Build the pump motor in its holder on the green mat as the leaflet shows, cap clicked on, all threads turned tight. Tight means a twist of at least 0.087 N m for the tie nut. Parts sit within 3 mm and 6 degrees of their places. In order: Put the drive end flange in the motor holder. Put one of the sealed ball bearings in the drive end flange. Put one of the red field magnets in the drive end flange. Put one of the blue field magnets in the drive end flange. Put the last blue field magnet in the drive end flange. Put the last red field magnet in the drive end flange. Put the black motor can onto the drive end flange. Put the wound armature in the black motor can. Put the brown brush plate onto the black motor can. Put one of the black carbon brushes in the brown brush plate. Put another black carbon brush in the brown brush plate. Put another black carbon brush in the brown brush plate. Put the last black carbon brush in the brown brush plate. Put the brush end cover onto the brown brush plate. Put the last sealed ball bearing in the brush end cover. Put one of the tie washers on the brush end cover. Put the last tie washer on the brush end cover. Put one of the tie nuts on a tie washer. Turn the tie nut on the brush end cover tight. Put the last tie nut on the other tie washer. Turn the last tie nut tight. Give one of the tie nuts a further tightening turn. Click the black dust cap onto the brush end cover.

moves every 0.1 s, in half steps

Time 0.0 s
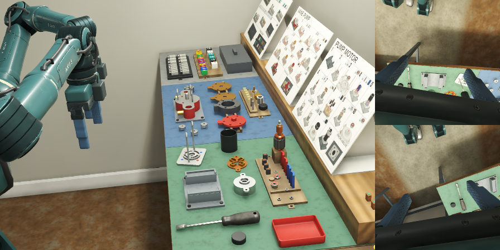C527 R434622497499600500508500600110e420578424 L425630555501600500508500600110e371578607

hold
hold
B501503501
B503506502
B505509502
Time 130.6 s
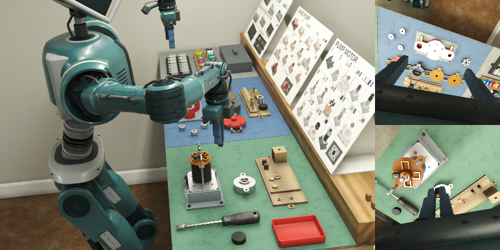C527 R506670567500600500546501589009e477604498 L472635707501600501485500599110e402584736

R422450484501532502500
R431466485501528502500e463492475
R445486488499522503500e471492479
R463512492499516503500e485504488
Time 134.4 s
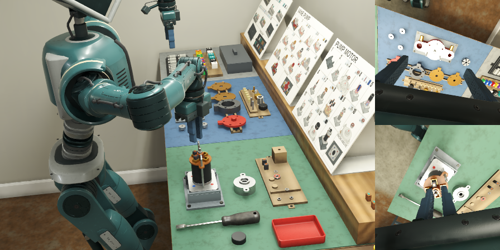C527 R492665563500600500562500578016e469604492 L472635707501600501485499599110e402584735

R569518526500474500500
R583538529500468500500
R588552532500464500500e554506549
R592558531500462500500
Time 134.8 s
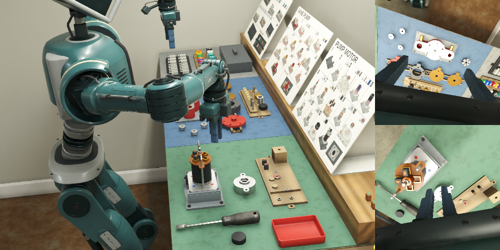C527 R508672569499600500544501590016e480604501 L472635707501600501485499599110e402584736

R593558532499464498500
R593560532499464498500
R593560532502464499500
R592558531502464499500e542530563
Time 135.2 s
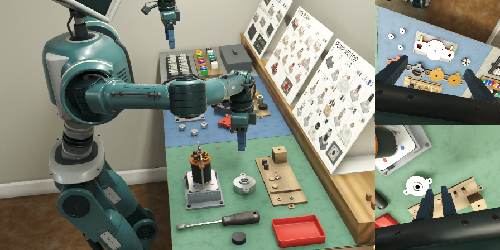C527 R528684576498600499519501598016e491610514 L472635707501600501485499599110e402584735

R590556531501464497500e540532569
R576554528499468498500e531532563
R559552521499476498500
R536540510499486498500
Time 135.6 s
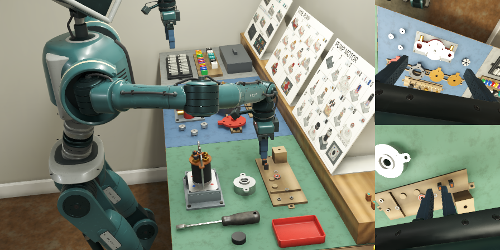C527 R543696581499600499496501600016e498617527 L472635707501600501485499599110e402584735

R517528505501494497500
R507514502
hold
R500500500
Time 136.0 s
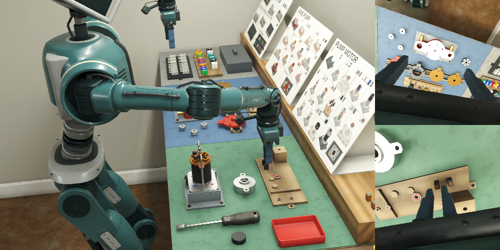C527 R546700582500600500494500600016e499619529 L472635707501600501485499599110e402584735

hold
hold
R500504500
R500508500500502500500
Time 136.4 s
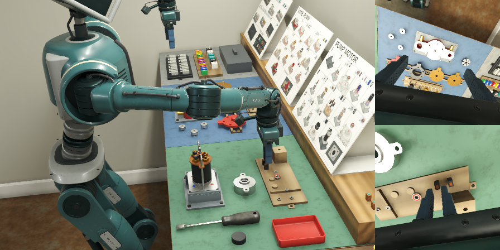C527 R545700582500600500494500600016e499619529 L472635707501600501485499599110e402584735

R498516501
R500522500
R500522500
R500514500
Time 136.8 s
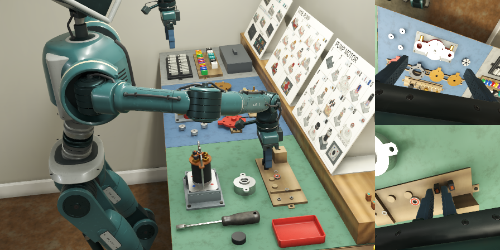C527 R545704582500600500494500600016e499621529 L472635707501600501485499599110e402584735

R500506500
R500502500
hold
R500500500500500500496
hold
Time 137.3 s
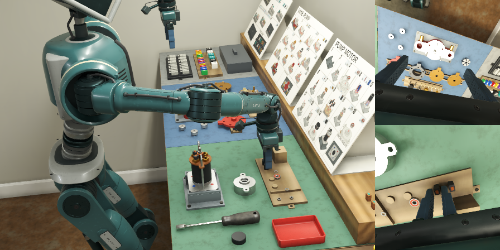C527 R545705582500600500494500600013e499622530 L472635707501600501485499599110e402584735

R500500500500500500497
hold
R500500500500500500497
hold
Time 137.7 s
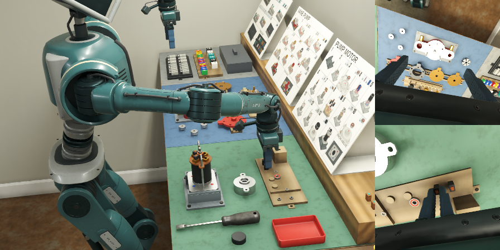C527 R545705582500600500494500600009e499622530 L472635707501600501485499599110e402584735

R500498500
R500492500
R499480498
R495464498500502500500
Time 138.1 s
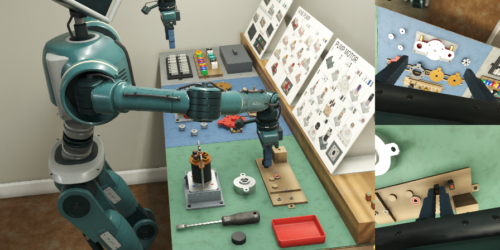C527 R545702582500600500495500600009e499621529 L472635707501600501485499599110e402584735

R489452493500506500500
R473448484500514500500e486462467
R454452472498522501500
R435450462500530500500
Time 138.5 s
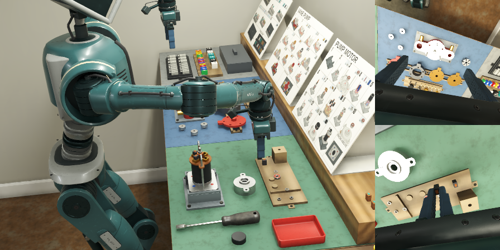C527 R538691578500600499506501600009e496614522 L472635707501600501485500599110e402584735

R425448457501534502500
R419446453501536502500
R419446453501538502500e447470430
R419446453500538500500
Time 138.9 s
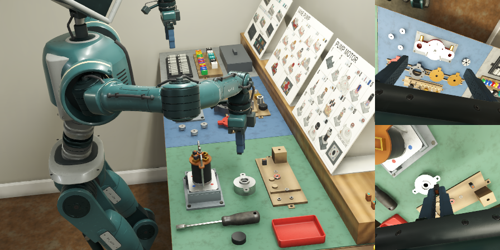C527 R522680568500600500533500595009e486608507 L472635707501600501485500599110e402584735

R419446453498538501500
R420448455499538503500
R422450456501536502500
R433458461501532502500
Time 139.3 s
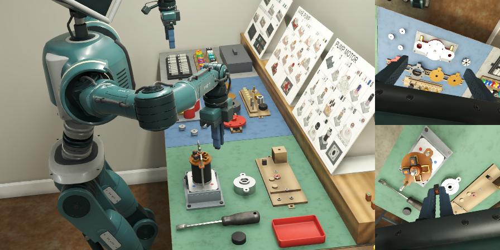C527 R505669559500600500556500583009e472606494 L472635707501600501485500599110e402584735

R445470467499526503500
R462492478499518503500
R476512487498512501500
R489522493
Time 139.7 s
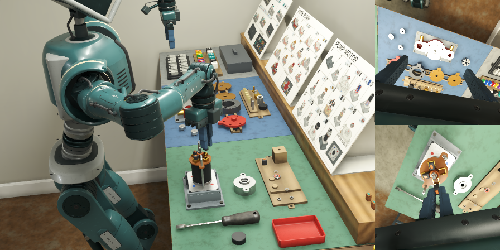C527 R498668555500600499566501575009e465608488 L472635707501600501485500599110e402584735

R497522497
R500514500501500502500
hold
R500500500
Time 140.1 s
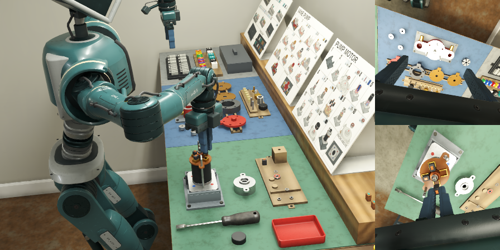C527 R498670555499600499566501575009e465609488 L472635707501600501485499599110e402584735

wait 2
R500504500
R498508501
R498512501
R498512501e500496500
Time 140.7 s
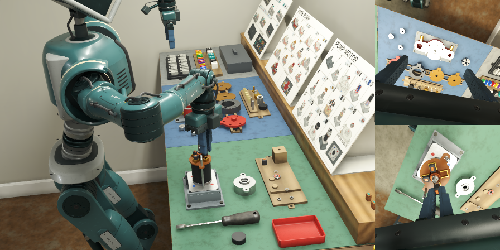C527 R498672555499600499566501575009e465609488 L472635707501600501485499599110e402584735

R499512503
R497510503
R497510503
R500510500
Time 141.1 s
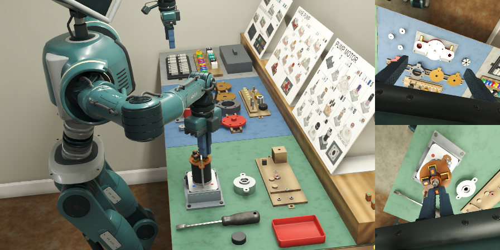C527 R497674555499600499566501575009e465609488 L472635707501600501485499599110e402584735

hold
R500502500
hold
hold
R500502500
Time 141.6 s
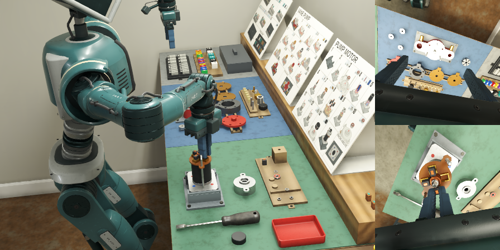C527 R497675555499600499566501575009e465609488 L472635707501600501485499599110e402584735

R500506500
R500508500
R502508499502500499507
hold
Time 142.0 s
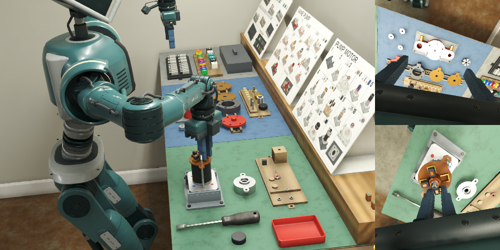C527 R497676555499600500566501575016e465610488 L472635707501600501485499599110e402584735

hold
hold
R500498500
R498490501
R498478501
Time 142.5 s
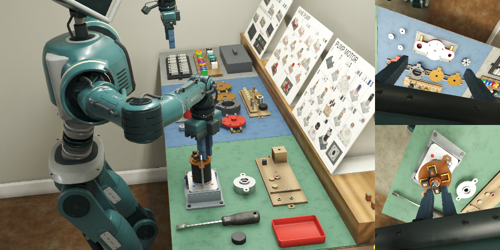C527 R497675555499600500566500575016e465610488 L472635707501600501485499599110e402584735

R500460500
R503448501500498500500
R509460507498494501500
R520480514498490501503
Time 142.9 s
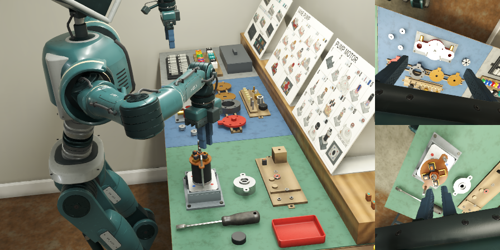C527 R498667556499600500564501577016e465607488 L472635707501600501485499599110e402584735

R537506525500484500500
R552526537500476500500e550486537
R566542546500468500500
R575548556500464500500
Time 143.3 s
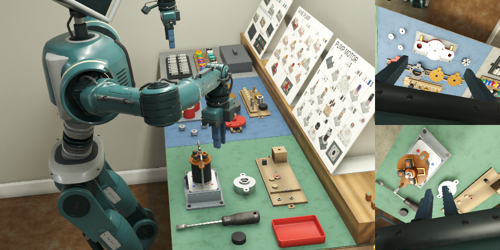C527 R510673564499600499548501587019e475605496 L472635707501600501485499599110e402584735

R581552558499462498500
R582552557501462497500
R582554557502460499500e560518576
R582554557502460499500
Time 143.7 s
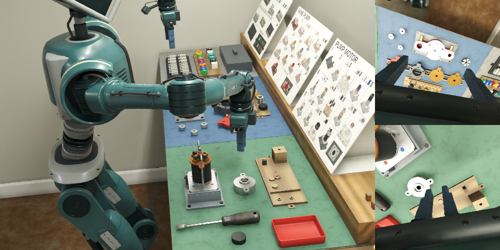C527 R527684576499600500522501598019e489608511 L472635707501600501485499599110e402584735

R582552557499462498500
R578552557499462498500
R569550549501468497500
R554546538501476497500
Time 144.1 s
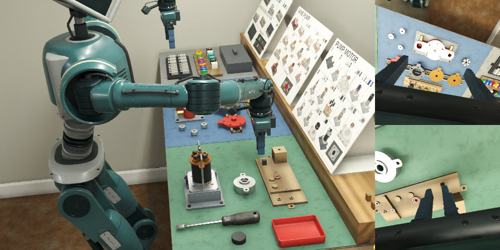C527 R542695587499600500498500600019e498616528 L472635707501600501485499599110e402584735

R531536521501484497500
R513528508
R505514502500498500500
hold
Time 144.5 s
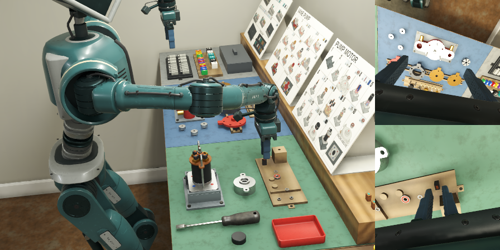C527 R545700589499600500492500600019e500620534 L472635707501600501485499599110e402584735

R500500500
hold
hold
hold
R500502500500502500500
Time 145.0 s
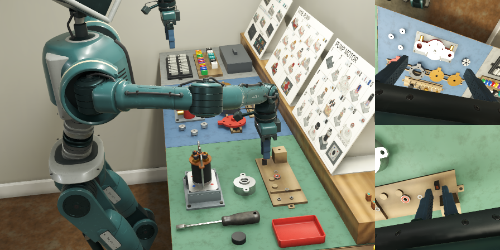C527 R545700589499600500492500600019e500620534 L472635707501600501485499599110e402584736

R500504500500504500500
R502514499500504500500e502498506
R502522499e499504504
R500522500500502500500
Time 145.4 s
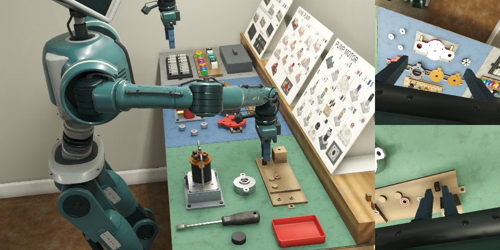C527 R545702589499600500494500600019e500620535 L472635707501600501485499599110e402584736

R499518498
R500510500
hold
hold
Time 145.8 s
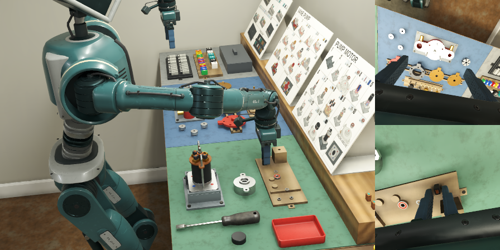C527 R545705589499600500495500600019e500622535 L472635707501600501485499599110e402584736

R500500500500500500496
hold
hold
R500500500500500500496
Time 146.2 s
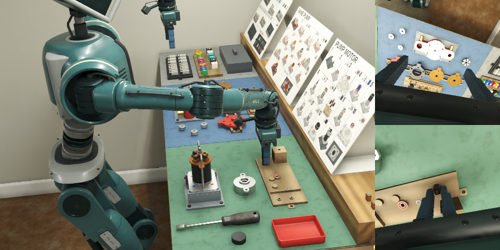C527 R545705589499600500495500600015e500622535 L472635707501600501485499599110e402584736

hold
R500500500500500500497
hold
hold
R500498500
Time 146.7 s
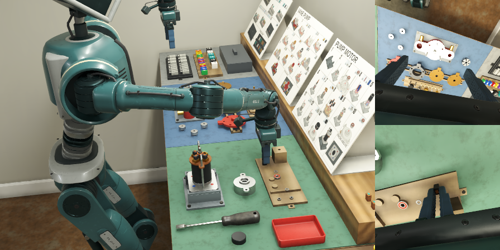C527 R545705589499600500495500600009e500622535 L472635707501600501485499599110e402584736

R500490500500500500497
R499480498
R495466498500498500500
R490454495500496500500
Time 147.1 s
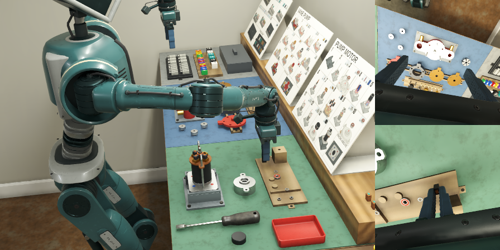C527 R545701589499600500495500600009e500620534 L472635707501600501485499599110e402584736

R474450488500488500500
R458452477500480500500
R441450466500472500500e476464441
R429446462500466500500e467458431
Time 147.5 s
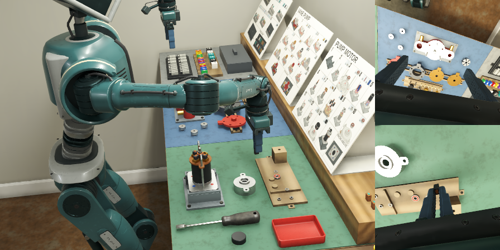C527 R537690584500600500481500598009e497613524 L472635707501600501485500599110e402584736

R424446460500464500500
R424446460500462500500
R423446458499462503500
R421446458499462503500
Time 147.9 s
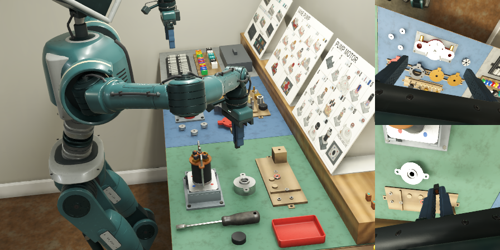C527 R521678576500600500456500590009e488607510 L472635707501600501485500599110e402584735

R422446460501464502500
R424446460501464502500e446480445
R431450461499466503500e448482451
R439458467498470501500
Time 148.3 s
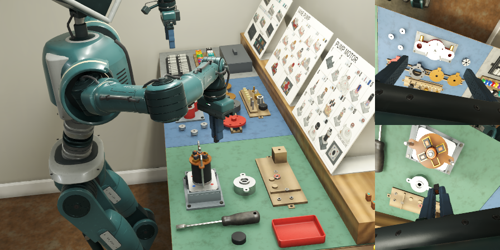C527 R505667568500600500435500576009e477604498 L472635707501600501485500599110e402584735

R453474477498478501500
R466492483499484503500
R481514490501490502500
R492532495
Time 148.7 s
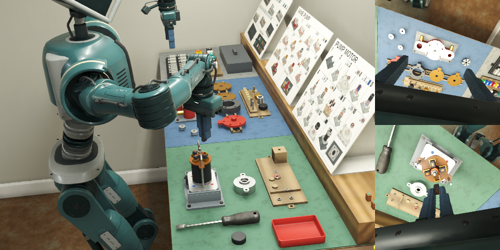C527 R498665564500600500425500567009e471605493 L472635707501600501485500599110e402584735

R497534499
R500526500
R500514500
hold
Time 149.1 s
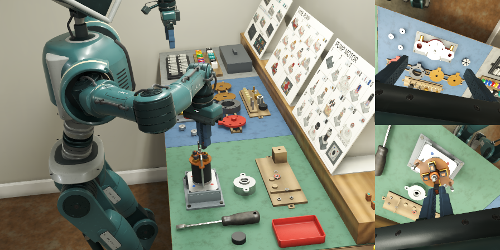C527 R497670563500600500425499566009e472607493 L472635707501600501485499599110e402584735

hold
hold
R500504500
R500508500498498501500
R500510500
